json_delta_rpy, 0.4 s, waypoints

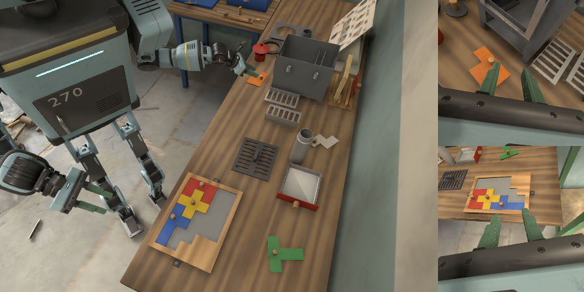R 374 -109 215, 57 58 -59, 71 -70 0, 37. L 89 720 93, 36 72 -59, 89 -45 0, 37. Base. Camera 836 -54 940, -47 36 -80, 60 80 0

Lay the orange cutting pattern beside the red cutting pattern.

{"right": {"position": {"x": -0.3, "y": 0.0, "z": -0.3}}, "left": {"position": {"x": -19.7, "y": 47.5, "z": -12.7}, "rotation": {"roll": 0.2, "pitch": 0.4, "yaw": 7.2}}, "base": {"forward": -0.1, "left": 0.2, "turn_left": 0.0}}
